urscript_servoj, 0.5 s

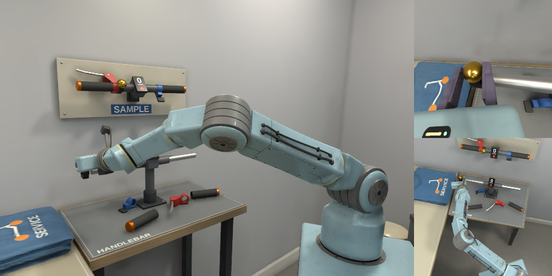R joints -44 63 -56 79 30 -12 -151, 828 127 190, 94 -23 -26, -24 -97 -1, 31. Torso joints 528. Base. Camera 182 775 410, 35 -92 -16, -93 -36 2
servoj([-0.7747, 1.1001, -0.9719, 1.3843, 0.5237, -0.2105, -2.6364])
rq_move(146)
set_torso([0.528])
set_base([0.000, 0.000, 0.0000])

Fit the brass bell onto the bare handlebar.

servoj([-0.7439, 1.0593, -0.9118, 1.4232, 0.4865, -0.2596, -2.6246])
rq_move(255)
set_base([0.000, 0.000, -0.0002])
